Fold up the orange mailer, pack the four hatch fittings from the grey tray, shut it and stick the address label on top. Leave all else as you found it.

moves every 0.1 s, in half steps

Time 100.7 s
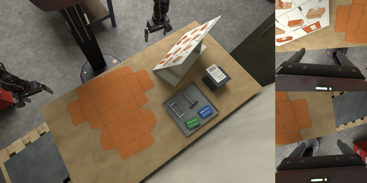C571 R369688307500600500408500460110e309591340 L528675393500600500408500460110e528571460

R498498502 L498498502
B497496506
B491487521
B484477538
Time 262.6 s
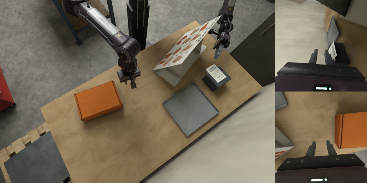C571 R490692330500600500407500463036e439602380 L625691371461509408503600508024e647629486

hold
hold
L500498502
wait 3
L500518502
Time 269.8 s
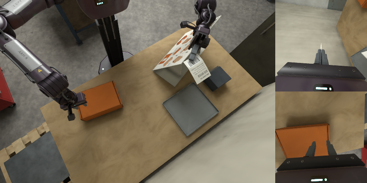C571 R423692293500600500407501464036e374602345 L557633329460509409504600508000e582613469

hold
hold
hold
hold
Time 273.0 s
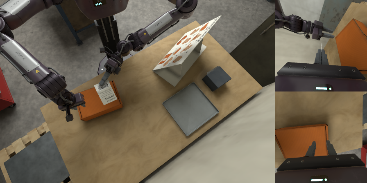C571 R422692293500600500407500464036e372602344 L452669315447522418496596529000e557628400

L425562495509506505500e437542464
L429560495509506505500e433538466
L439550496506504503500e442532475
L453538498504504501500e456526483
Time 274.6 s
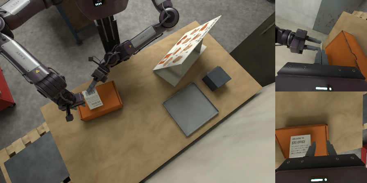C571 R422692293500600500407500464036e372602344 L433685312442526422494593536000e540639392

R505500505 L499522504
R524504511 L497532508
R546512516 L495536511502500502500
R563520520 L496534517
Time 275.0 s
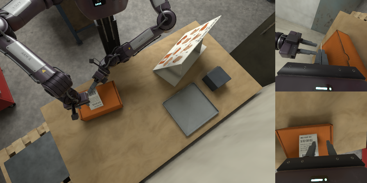C571 R429694295500600500407500464036e375603343 L432693314442527423493592538000e538642393

R569526524 L496528519
R555530521 L495526521
R534534516 L494526519
R515534508e523512491 L494524515e488512501
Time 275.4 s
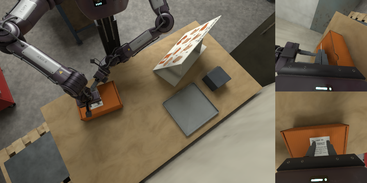C571 R439700298500600500407500464036e383607340 L431699317442527423493592538000e536647394

R507530505 L495518511e488508500
R502524504 L499510506e492504499
R500518504 L502504504500500500512
R500510502498498500500
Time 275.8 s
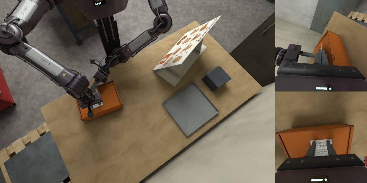C571 R440706299500600500407500464036e384608339 L430701318442527423493593537000e535647394

hold
hold
hold
hold
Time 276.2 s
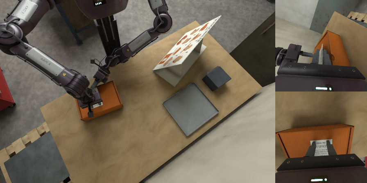C571 R440706299500600500407500463036e384608339 L430701318442527423493592537012e535648394

hold
hold
L502498504
L508494513
L513492527
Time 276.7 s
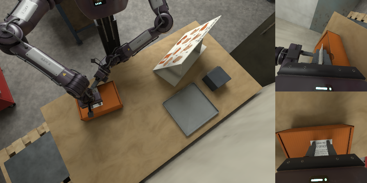C571 R440706299500600500407500463036e384608339 L431701320442527423493592538012e536647394

L519488538
R500504504 L528482547
R498498512 L537474558
R495490521 L546466565498500500506e555476523
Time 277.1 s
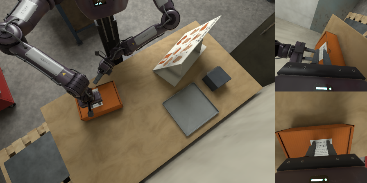C571 R440706300500600500407500463036e383608339 L438696331442527423493592538012e545645398

R490486533 L551458570e560468527
R487486538 L555450572500500500526e565464534
R488496534 L559446567e568458542
R491506525 L562444559500500500525e567464556
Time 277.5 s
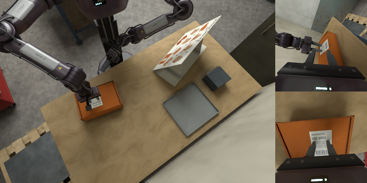C571 R437705307500600499407500463036e378608341 L451685346443528423494592538045e559637406

R496514515 L554450548e558472557
R499514508 L541462535e543486553
R497500508 L523480519
R494490517 L507492507
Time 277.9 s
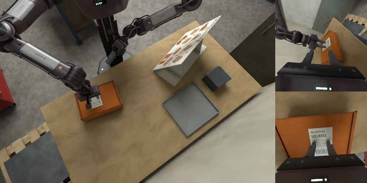C571 R436706309500600500407500463036e376608342 L458679352443527423493592538050e569633417

R491484525
R488486534
R488498534
R491508525
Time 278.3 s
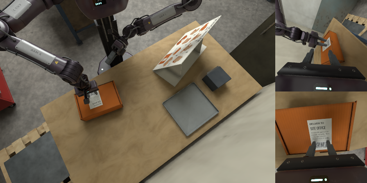C571 R434705315500600499407500463036e372608344 L458679352443527423494592538050e569633417

R496514515
R499514506
hold
hold
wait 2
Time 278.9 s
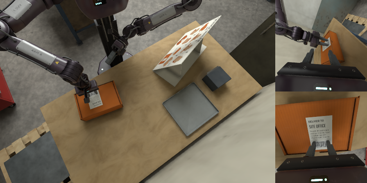C571 R433707316500600500407500463036e371609344 L458679352443527423493592538050e569633417

L500502502
hold
hold
hold
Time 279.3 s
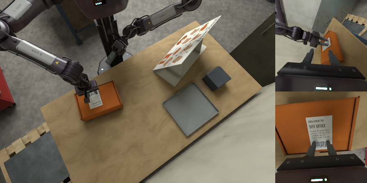C571 R433707316500600500407500463036e371609344 L458679352442527423493592538050e569633417

R498478502
R494452503500500500514
R484428502e482460514 L500498504
R468416504500500500533e478446521
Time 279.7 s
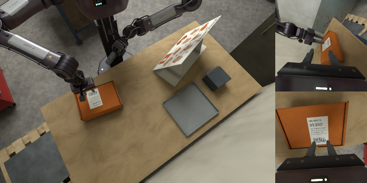C571 R430695316500600499407500463040e368604346 L458679352443527423493592538050e569634417

R460412503e471446528
R454416504500500502532e467458530
R458430503e475464527
R470448502e484472520
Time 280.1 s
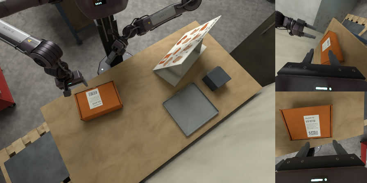C571 R421678316500600499407500463080e360595353 L458679352443527423494592538050e569633417

R486470502
R496490502
hold
hold
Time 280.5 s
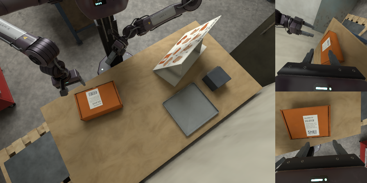C571 R420676316500600500407500463080e359593354 L458679352443527423493592538050e569633417

hold
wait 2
R502498504
hold
hold
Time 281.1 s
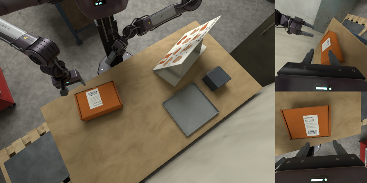C571 R420676316500600500407500463080e359593354 L458679352443527423493592538050e569633417

hold
hold
hold
hold
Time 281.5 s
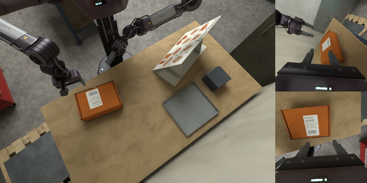C571 R420676316500600500407500463080e359593354 L458679352443527423493592538050e569633417

hold
hold
hold
hold
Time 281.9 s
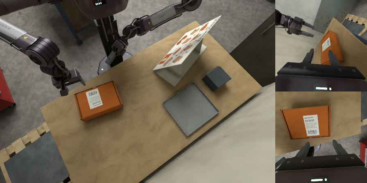C571 R420676316500600500407500463080e359593354 L458679352443527423493592538050e569633417

done
